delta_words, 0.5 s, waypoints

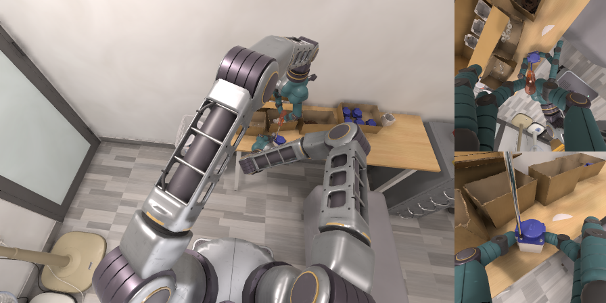R 294 1130 727, 56 50 66, 77 -3 -64, 57, tips 0 -45 223, 37 135 228, 0 41 224, -37 125 232. L 273 871 731, 1 100 3, 48 2 -88, 19, tips 0 26 231, 37 -124 233, 0 -22 233, -37 -124 232. Camera 1166, 0 86 51, 100 0 0

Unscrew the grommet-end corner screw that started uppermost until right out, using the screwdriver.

R right 0 tipaway 0 close 15t500515495i500507495m500477492r500500500 L near 1 cw 58 close 15t500483494m500527489r500500500
